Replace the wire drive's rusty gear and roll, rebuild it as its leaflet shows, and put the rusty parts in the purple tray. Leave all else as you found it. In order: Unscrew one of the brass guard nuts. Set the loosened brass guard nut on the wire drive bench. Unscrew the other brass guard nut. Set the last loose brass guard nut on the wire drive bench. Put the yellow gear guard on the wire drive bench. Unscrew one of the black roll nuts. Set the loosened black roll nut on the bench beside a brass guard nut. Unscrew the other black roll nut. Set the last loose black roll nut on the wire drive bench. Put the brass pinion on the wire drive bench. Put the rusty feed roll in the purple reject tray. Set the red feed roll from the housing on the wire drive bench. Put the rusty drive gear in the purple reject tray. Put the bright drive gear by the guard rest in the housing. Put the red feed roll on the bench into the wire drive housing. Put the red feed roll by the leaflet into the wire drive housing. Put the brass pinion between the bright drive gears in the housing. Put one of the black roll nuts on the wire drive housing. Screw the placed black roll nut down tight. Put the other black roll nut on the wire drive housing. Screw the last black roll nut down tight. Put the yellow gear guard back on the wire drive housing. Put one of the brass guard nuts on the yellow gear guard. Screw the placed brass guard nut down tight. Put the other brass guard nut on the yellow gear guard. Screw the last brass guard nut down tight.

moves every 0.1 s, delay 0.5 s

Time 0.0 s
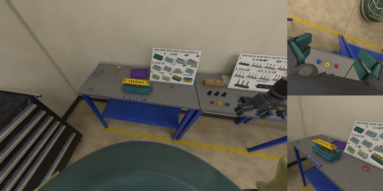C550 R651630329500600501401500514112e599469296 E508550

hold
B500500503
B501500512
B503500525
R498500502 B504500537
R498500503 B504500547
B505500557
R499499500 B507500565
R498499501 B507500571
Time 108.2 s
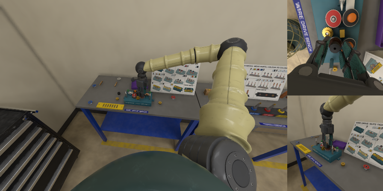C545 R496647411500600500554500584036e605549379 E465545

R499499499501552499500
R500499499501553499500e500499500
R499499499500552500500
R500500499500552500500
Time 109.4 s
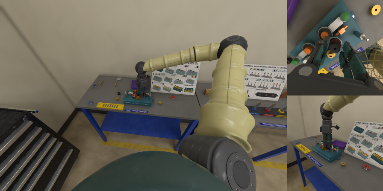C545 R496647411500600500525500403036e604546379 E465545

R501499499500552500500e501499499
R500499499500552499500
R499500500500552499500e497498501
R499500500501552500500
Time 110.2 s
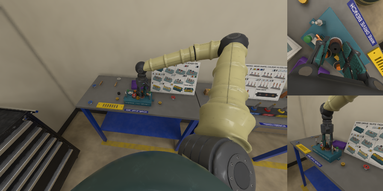C545 R496647411500600500403500476036e603544379 E465545

hold
hold
R500500499500500500493
hold
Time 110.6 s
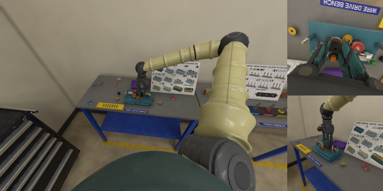C545 R496647411500600500406500533025e602543379 E465545

hold
R500500500500478500500e502503500
R500500500500457500500
R500500500500450500504e502503500
R500500500500450500500
R500500500500449500500e503505500
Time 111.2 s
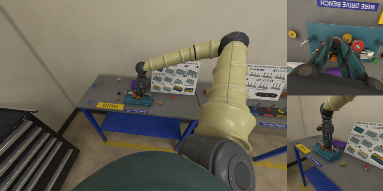C545 R496647411500600500406500535025e602543379 E465545

R500500500500450500500
R500500500499450500500
R500500500499449500500e502504500
R500500499499449501500
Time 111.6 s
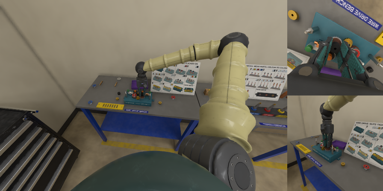C545 R496647411500600500403500476025e603544379 E465545

R500500500499450501500
R500500500500450500500e502502500
R500500499500449500500
R500500500500450500500e502504500
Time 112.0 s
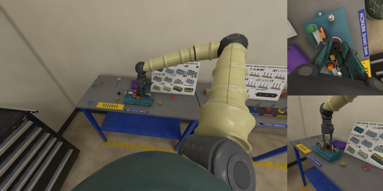C545 R496647411501600500446500416025e603545379 E465545

R500500500500450500500
R500500500499449500500
R500500500500449500500e501503500
R500500499500450500500
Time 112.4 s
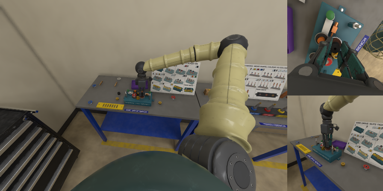C545 R497647411500600500519500402025e604546379 E465545

R500500500500450500500e502503500
R500500500500449500500
R500500500499450501500
R500500500499450501500e501504500
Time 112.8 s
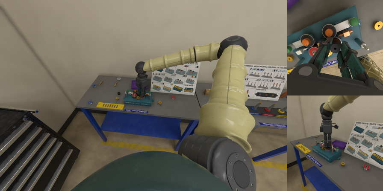C545 R496647411500600500582500443025e604547379 E465545

R500500500500450500500
R500500499500450501500e501505500
R500500500500451501515
R500500500500468500511
